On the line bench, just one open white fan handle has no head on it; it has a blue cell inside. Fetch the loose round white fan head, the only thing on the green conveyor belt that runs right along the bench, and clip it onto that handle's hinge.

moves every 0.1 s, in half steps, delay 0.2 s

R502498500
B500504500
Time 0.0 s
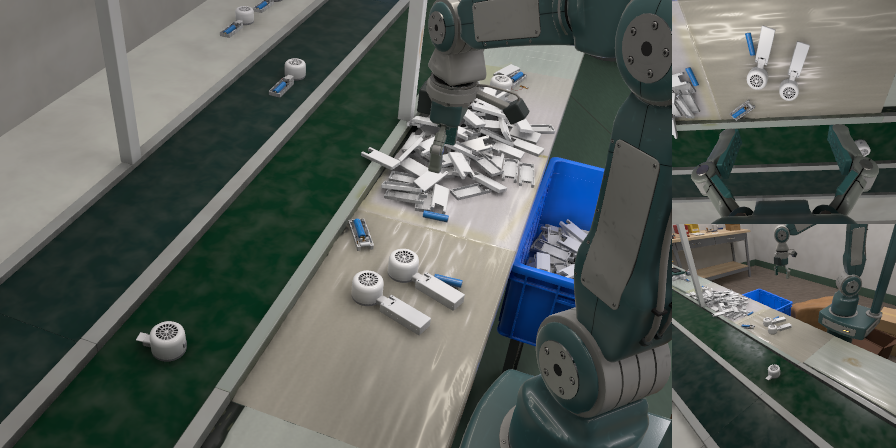C538 R547649476500600500463500407070

B500515500
B500529500
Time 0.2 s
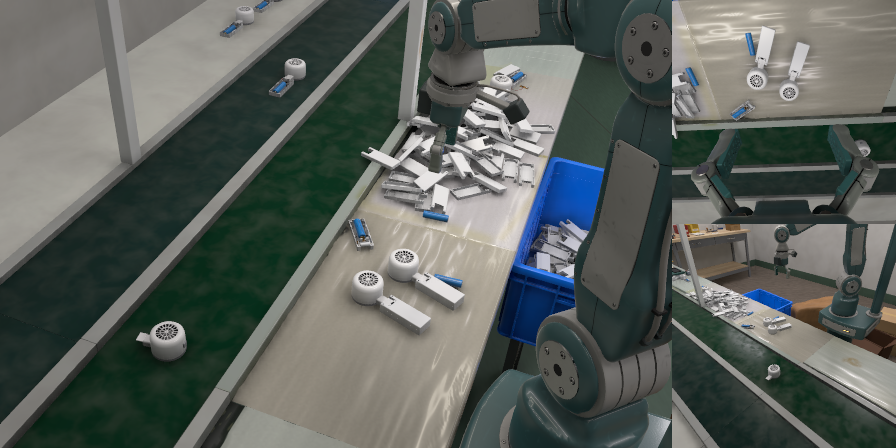C538 R547649477500600499463500407070

B500543500
B500553500
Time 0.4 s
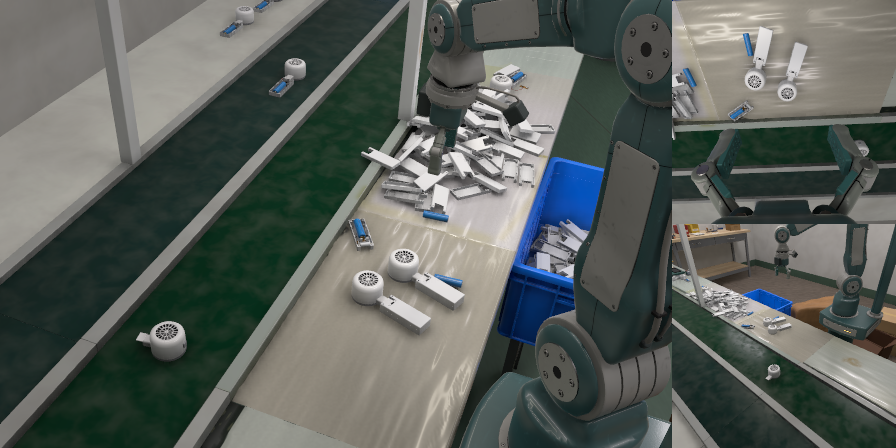C538 R546649474500600499462499407070

B500559500
B500560500
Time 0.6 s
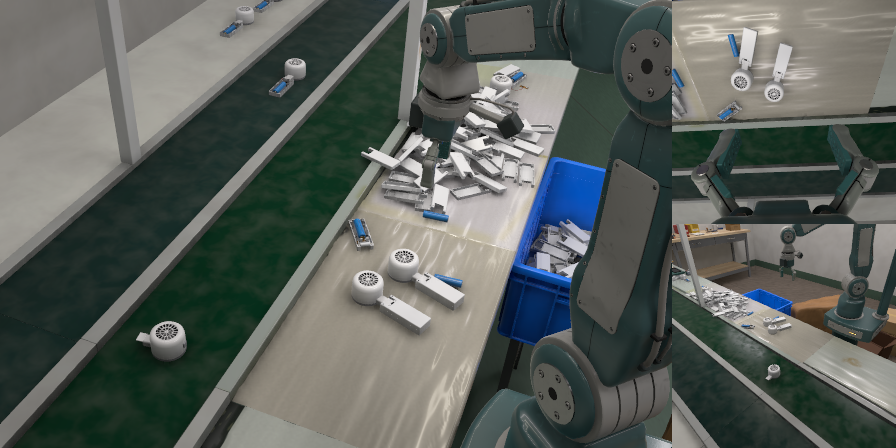C538 R542649464500600499462499407070

R500498500 B500558500
B500552500
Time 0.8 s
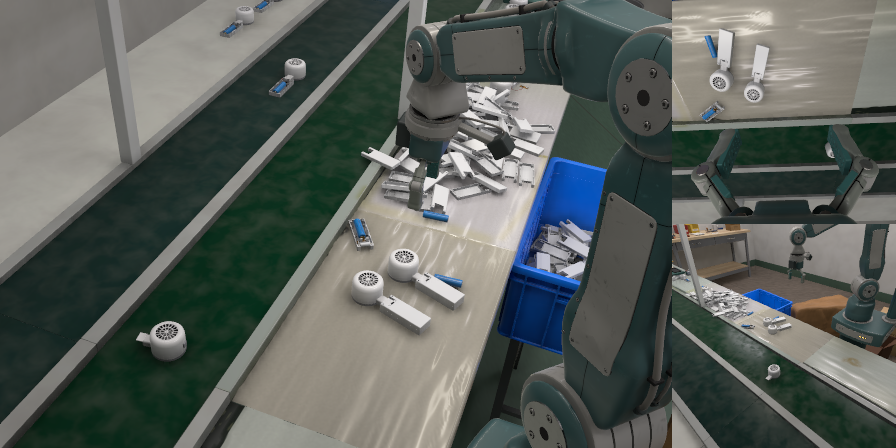C538 R537649451501600500463500407070

B500543500
B500531500
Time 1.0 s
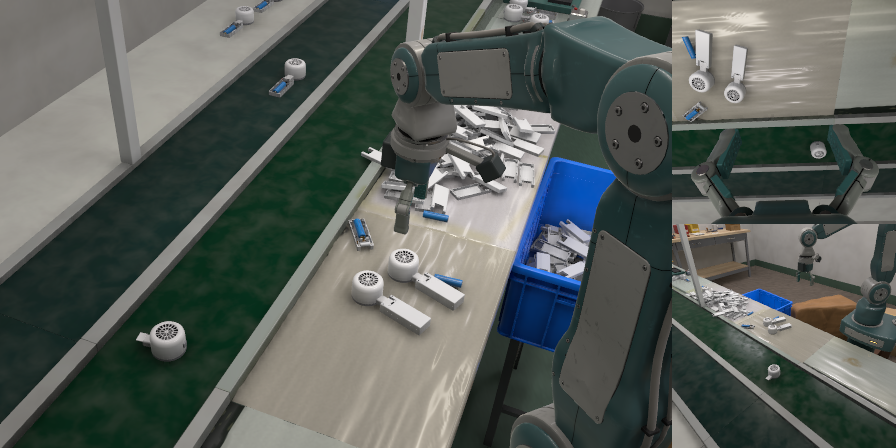C538 R532649439501600500463500407070

B500517500
hold
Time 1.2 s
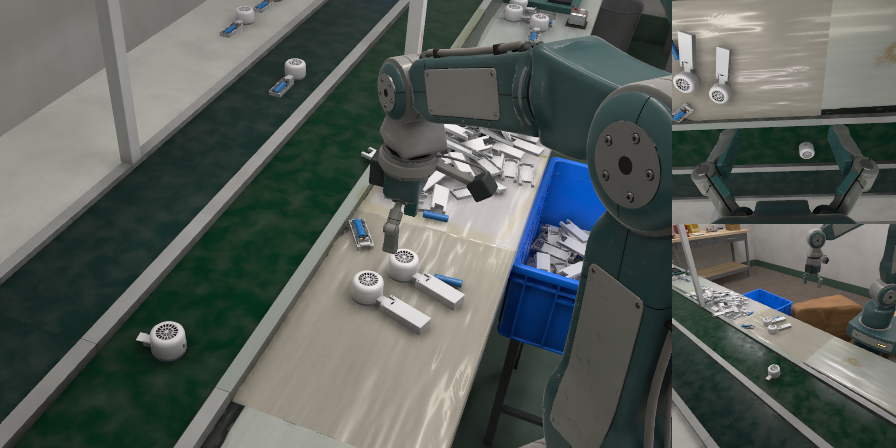C538 R528649430501600500462500407070

hold
hold
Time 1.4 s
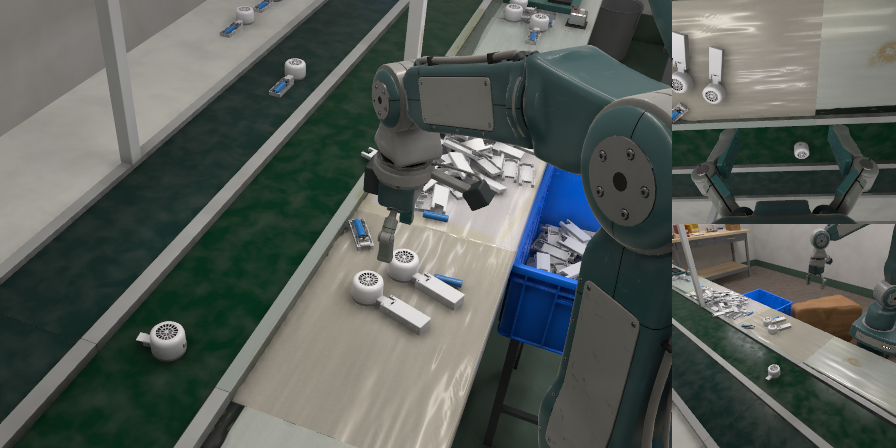C538 R527649428501600500462500407070

hold
hold
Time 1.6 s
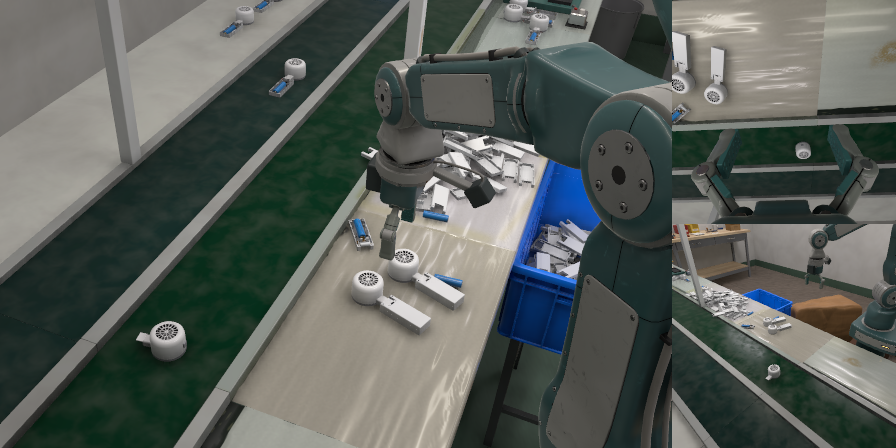C538 R528649430500600499462500407070

R500496496
hold
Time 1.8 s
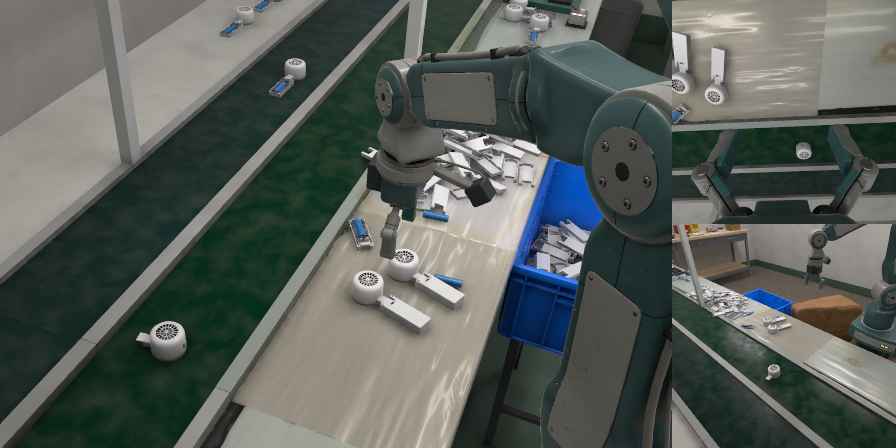C538 R528649430500600499462500407070

hold
hold
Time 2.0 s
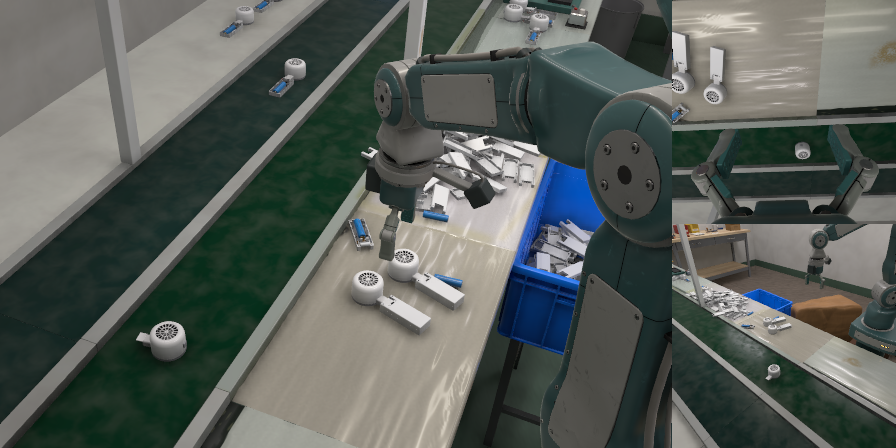C538 R528649429501600500463500407070

R490504502500508500500
R478510505500518500500
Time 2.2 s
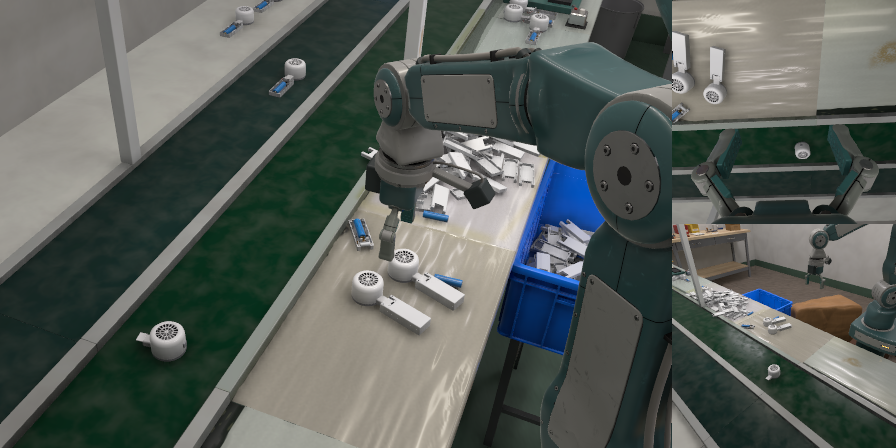C538 R528649429501600500463500407070

R460520508500532500500
R444530512500546502500
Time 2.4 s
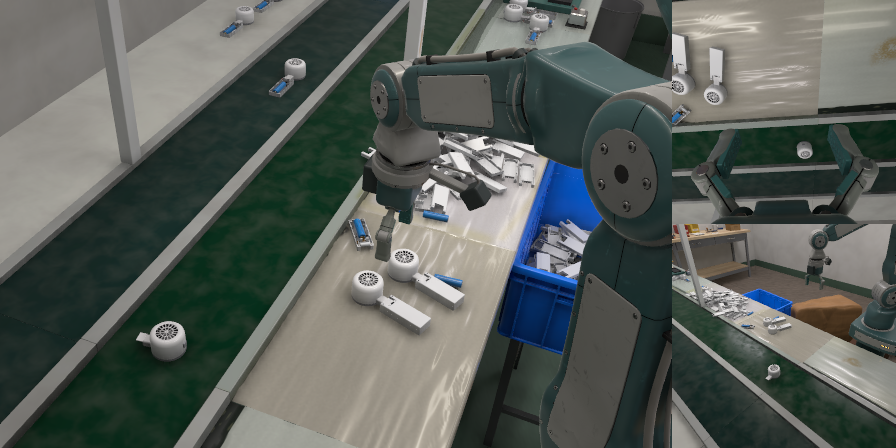C538 R526650429501600499459500409070

R429540515500558502500
R421544517500566502500
